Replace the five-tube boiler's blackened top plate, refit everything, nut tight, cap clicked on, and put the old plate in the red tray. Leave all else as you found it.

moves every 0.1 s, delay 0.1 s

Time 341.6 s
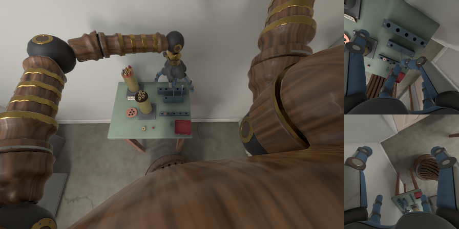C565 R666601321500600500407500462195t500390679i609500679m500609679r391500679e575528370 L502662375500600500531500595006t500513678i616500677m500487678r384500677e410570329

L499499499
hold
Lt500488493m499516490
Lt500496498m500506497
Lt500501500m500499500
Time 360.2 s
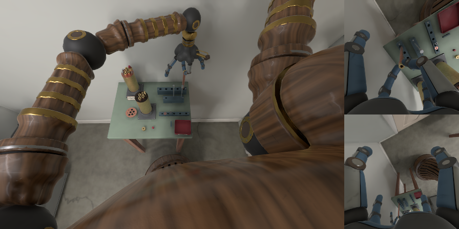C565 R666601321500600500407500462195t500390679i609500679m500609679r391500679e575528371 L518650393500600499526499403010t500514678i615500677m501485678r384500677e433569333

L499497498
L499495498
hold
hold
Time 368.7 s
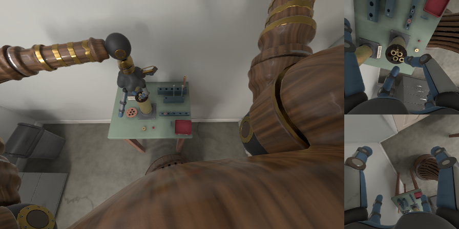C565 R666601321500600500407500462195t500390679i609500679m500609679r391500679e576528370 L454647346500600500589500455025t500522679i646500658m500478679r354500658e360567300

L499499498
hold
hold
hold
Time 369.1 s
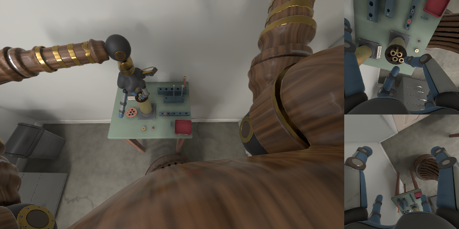C565 R666601321500600500407500462195t500390679i609500679m500609679r391500679e576528371 L454647347500600500589500455025t500522679i646500658m500478679r354500658e361567301

hold
L500503498
L500508498
L500512499
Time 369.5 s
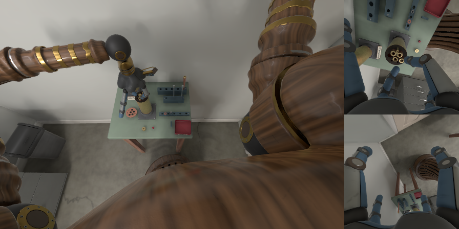C565 R666601321500600500407500462195t500390679i609500679m500609679r391500679e576528371 L454648346500600500589500455025t500522679i646500658m500478679r354500658e361568301

L500513499
L500512499
L500508499
L499503498
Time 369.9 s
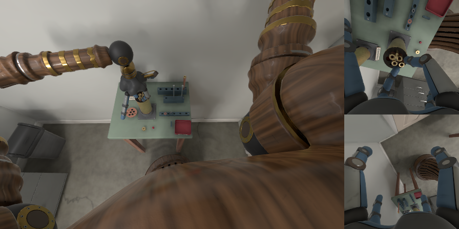C565 R666601321500600500407500462195t500390679i609500679m500609679r391500679e576528371 L455654347500600500589500455025t500522679i646500658m500478679r354500658e361571301

hold
hold
hold
Lt500497500m500503500
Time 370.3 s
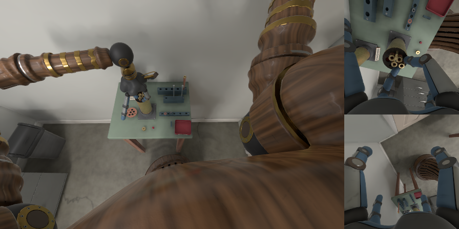C565 R666601321500600500407500462195t500390679i609500679m500609679r391500679e576528371 L454654347500600500589500455025t500522679i646500658m500478679r354500658e361571301

L499500498t500495500m500505500
Lt500495500m500505500
Lt500495500m500506500
Lt500495500m500506500
Lt500497498m500505497
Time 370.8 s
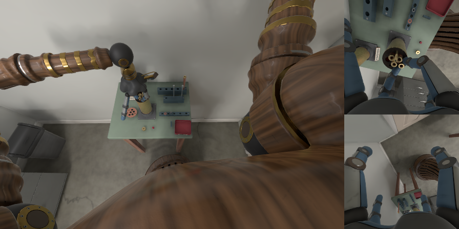C565 R666601321500600500407500462195t500390679i609500679m500609679r391500679e576528371 L454654347500600500589500455014t500517679i646500658m500483680r354500658e361571301

Lt500491494i495500504m500514491r503500502
Lt500484489i492500506m500523484r507500506
Lt500482489i492500506m501525483r508500507
Li492500506r508500506
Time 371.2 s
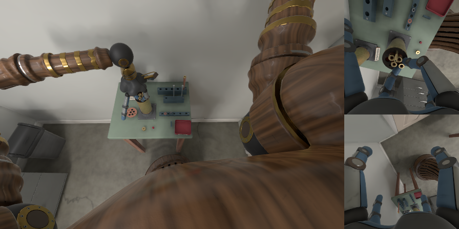C565 R666601321500600500407500462195t500390679i609500679m500609679r391500679e576528371 L454654346500600500589500455010t500515678i639500663m499485678r359500662e361571301

L499497498i492500506r508500506
L499492498i492500505r508500506
L500486499i492500505r508500505
L500477499i492500505r508500505
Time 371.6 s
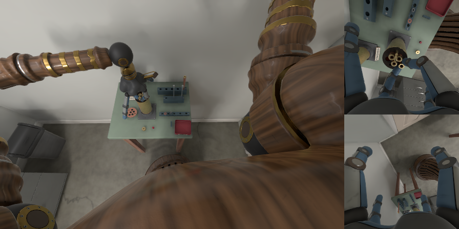C565 R666601321500600500407500462195t500390679i609500679m500609679r391500679e576528371 L454652346500600500589500455010t500515678i631500668m499485678r367500668e361569301

L499467499i492500504r504500502
L499456498i492500504r505500503
Re498502501 L499449498i493500504m502524485r505500503e501476501
L499447499
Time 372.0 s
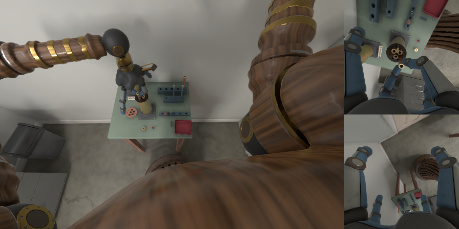C565 R666601321500600500407500462195t500390679i609500679m500609679r391500679e576528371 L454633346500600500589500455010t500515678i621500674m499485678r376500674e360559300

L499447499i496500503
L500446499i496500502
L499446499
L499447498
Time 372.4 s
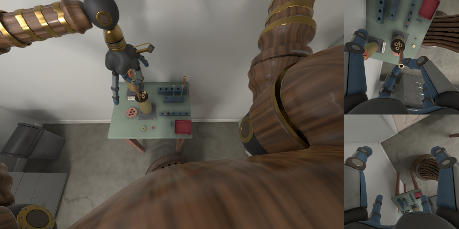C565 R666601321500600500407500462195t500390679i609500679m500609679r391500679e576528371 L454613347501600501589500455010t500515678i617500677m500485678r378500675e361546299

L500448498
L500450499
L500455499500502500500
L502473500500504500500
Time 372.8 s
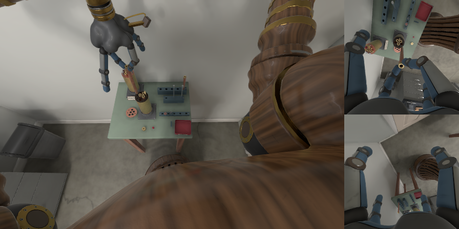C565 R666601321500600500407500462195t500390679i609500679m500609679r391500679e576528371 L454591347501600500589500455010t500515678i615500677m500485678r378500675e363535298

L504491503499505501500
L508500507499506501500
L513501510500508500500
L519500514501510500500
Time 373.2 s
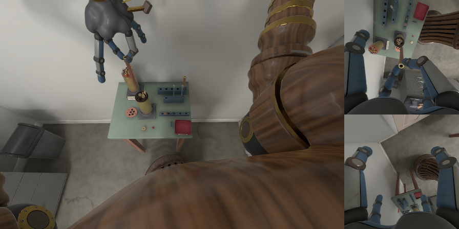C565 R666601322500600500407500462195t500390679i609500679m500609679r391500679e576528371 L457586349500600499585500447010t500515678i615500677m500485678r378500675e367534302

L524499518501511500500
L529499522500512500500
L531501525500512500500
L533508527501512499500m500524484r501500500
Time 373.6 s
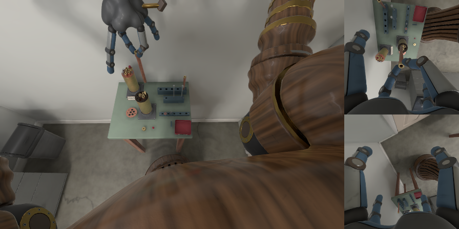C565 R666601321500600500407500462195t500390679i609500679m500609679r391500679e576528371 L469587359500600499574500433010t500515678i615500677m500485678r378500675e380535312

L534516528501511499500
L534522528501511500500
L534524528502511500500r503500501
L535525527502511499500
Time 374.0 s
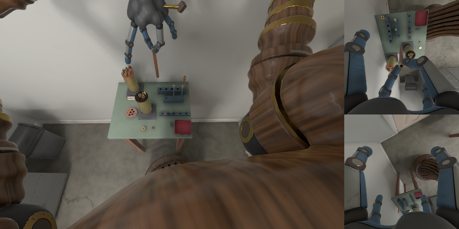C565 R666601321500600500407500462195t500390679i609500679m500609679r391500679e576528370 L486596373499600499560499420010t500515678i615500677m500485678r380500675e396540322

L534525527501512499500r504500501
L532525526501512499500
L530525524502511500500
L526524521502511500500
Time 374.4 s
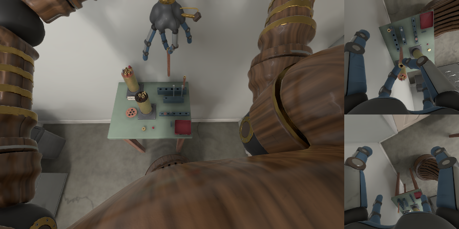C565 R666601321500600500407500462195t500390679i609500679m500609679r391500679e575528370 L498606384500600498547498412010t500515678i615500677m500485678r384500677e413547329

L522525517502511499500
L515525513502509499500
L510525509501508499500
L506529505501506499500
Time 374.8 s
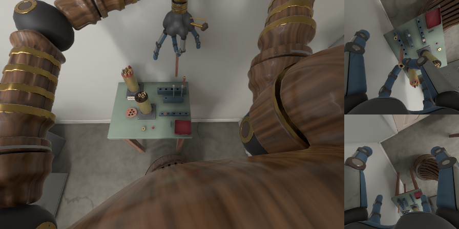C565 R666601321500600500407500462195t500390679i609500679m500609679r391500679e575528370 L507617392500600499533499406010t500515678i615500677m500485678r384500676e422553331

L503534501501504500500
L501542499501503500500
Re499502501 L500545499e503529501
L499539498
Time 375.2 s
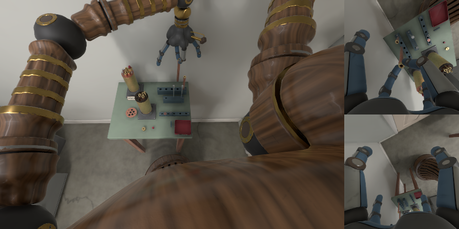C565 R666601321500600500407500462195t500390679i609500679m500609679r391500679e575528370 L509636393500600499527499404010t500515678i615500677m500485678r384500676e424563332

L499526498
L499511498
L499502498
hold
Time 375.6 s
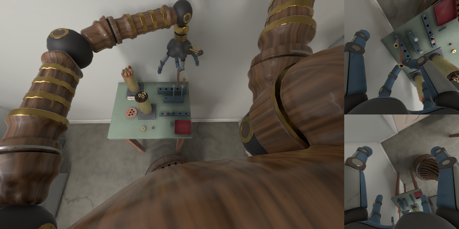C565 R666601321500600500407500462195t500390679i609500679m500609679r391500679e575528370 L509644393500600500527500404010t500515678i615500677m500485678r384500676e424567332

hold
hold
L499500499
hold
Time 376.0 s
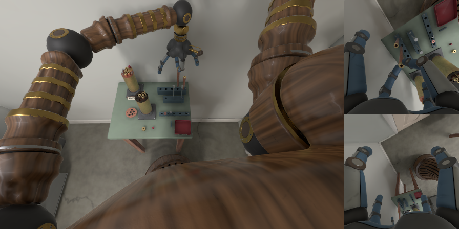C565 R666601321500600500407500462195t500390679i609500679m500609679r391500679e575528370 L509644393500600500527500404010t500515678i615500677m500485678r384500676e424567332

L500502498
L500504497
L499506497
L499506498
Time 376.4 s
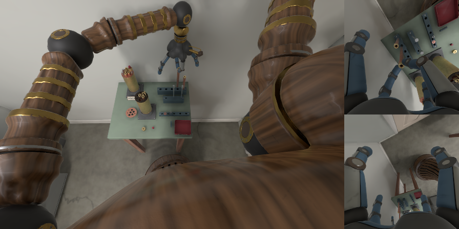C565 R666601321500600500407500462195t500390679i609500679m500609679r391500679e575528370 L509646393500600500527500404010t500515678i615500677m500485678r384500676e424568332

L499506498
L499505498
L499503498
L499501498
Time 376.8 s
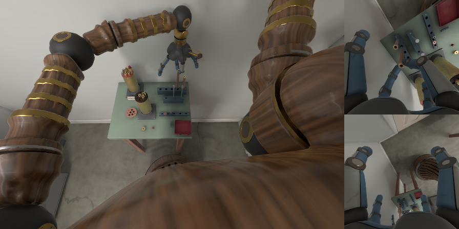C565 R666601321500600500407500462195t500390679i609500679m500609679r391500679e575528370 L509649393500600500527500404010t500515678i615500677m500485678r384500676e424570331

hold
hold
hold
hold
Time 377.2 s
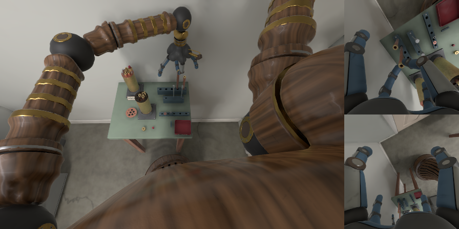C565 R666601321500600500407500462195t500390679i609500679m500609679r391500679e575528370 L509649393500600500527500404010t500515678i615500677m500485678r384500676e424570332

hold
L500499498
L500500497
L500501497
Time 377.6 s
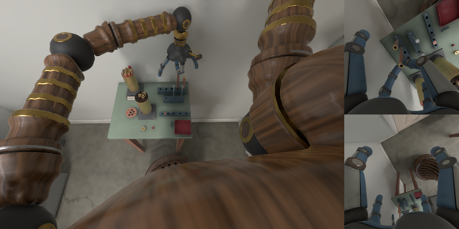C565 R666601321500600500407500462195t500390679i609500679m500609679r391500679e575528370 L509649393500600500527500404010t500515678i615500677m500485678r384500676e424570331

L499502498
L499503498
L499503498
hold
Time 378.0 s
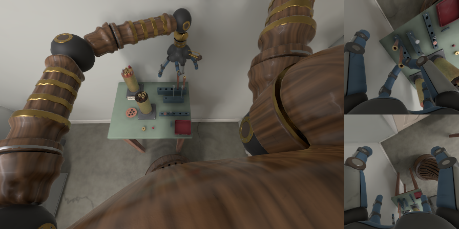C565 R666601321500600500407500462195t500390679i609500679m500609679r391500679e575528370 L509651392500600500527500404010t500515678i615500677m500485678r384500676e424571331

hold
hold
L500503499
L500508499
L499513499
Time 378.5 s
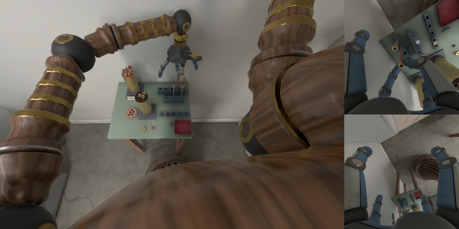C565 R666601321500600500407500462195t500390679i609500679m500609679r391500679e575528370 L509653393500600500527500404010t500515678i615500677m500485678r384500676e424572331

L499515499
L499516499
L499515499
L499511499500500500500m500523485r500500501
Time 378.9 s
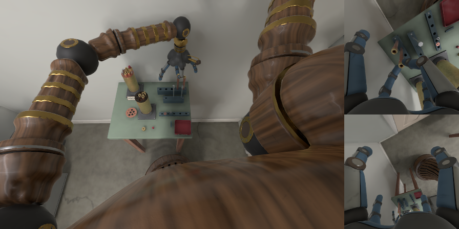C565 R666601321500600500407500462195t500390679i609500679m500609679r391500679e575528370 L509661393500600499527499404010t500515678i615500677m500485678r384500676e425576331

L499507498
hold
L500500498
hold
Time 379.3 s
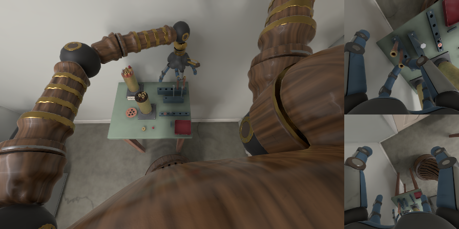C565 R666601321500600500407500462195t500390679i609500679m500609679r391500679e575528370 L509663393500600499527499404010t500515678i615500677m499485678r384500677e425577331

hold
Lt500487493m501518490
Lt500496498m500506497
Lt500501500m500499500
Lt500501500m500499500
Lt500502499m500498499
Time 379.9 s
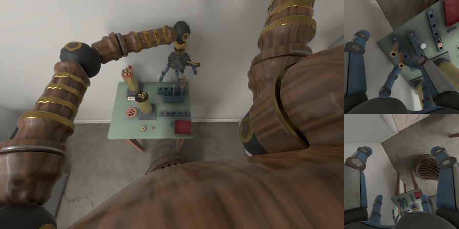C565 R666601321500600500407500462195t500390679i609500679m500609679r391500679e575528371 L509662393500600499527499404013t500516678i615500677m499483678r384500677e426577331

Lt500502499m500498499
Lt500505500i506500497m500495500r494500497
Lt500506501i516500491m500494501r483500491
Li517500491m501496501r479500487
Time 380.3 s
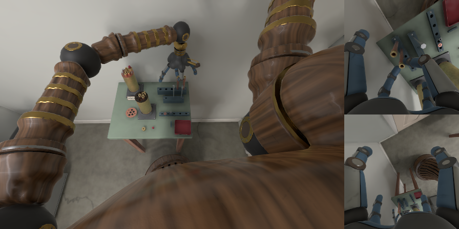C565 R666601321500600500407500462195t500390679i609500679m500609679r391500679e575528370 L509663393500600499527499404022t500521678i621500674m499479678r378500675e425577331

Li516500490r480500486
Li514500490r486500489
Li513500490m500499500r490500492
hold
